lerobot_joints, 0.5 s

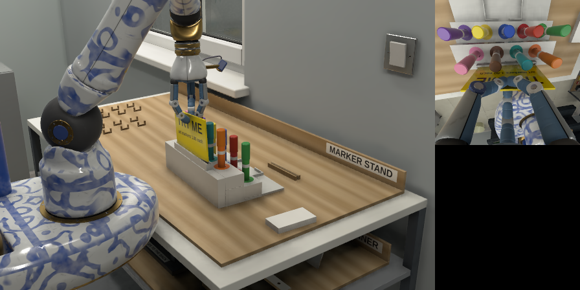R joints 44 32 83 118 143 -69 3, 391 113 187, -5 -11 -99, -59 -80 11, 0, tips 0 -7 146, 6 2 146, -10 6 146. Torso joints 583. Base. Camera -271 -960 612, 53 77 -37, 82 -57 -2
{"j1.pos": 43.6, "j2.pos": 31.6, "j3.pos": 82.5, "j4.pos": 117.7, "j5.pos": 143.0, "j6.pos": -69.4, "j7.pos": 2.7, "grip.pos": 0, "thumb_x.pos": 0.0, "thumb_y.pos": -6.8, "thumb_z.pos": 145.8, "index_x.pos": 5.6, "index_y.pos": 2.5, "index_z.pos": 146.4, "middle_x.pos": -9.6, "middle_y.pos": 5.9, "middle_z.pos": 146.5, "t1.pos": 583.3, "forward.pos": 0.0, "left.pos": 0.0, "turn_left.pos": 0.0}

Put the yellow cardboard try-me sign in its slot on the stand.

{"j1.pos": 48.5, "j2.pos": 33.1, "j3.pos": 84.4, "j4.pos": 120.4, "j5.pos": 142.7, "j6.pos": -65.4, "j7.pos": 0.5, "grip.pos": 1, "thumb_x.pos": 0.0, "thumb_y.pos": 4.7, "thumb_z.pos": 138.9, "index_x.pos": -10.6, "index_y.pos": -6.4, "index_z.pos": 135.0, "middle_x.pos": 7.8, "middle_y.pos": -4.2, "middle_z.pos": 135.6, "t1.pos": 583.3, "forward.pos": 0.0, "left.pos": 0.1, "turn_left.pos": 0.0}
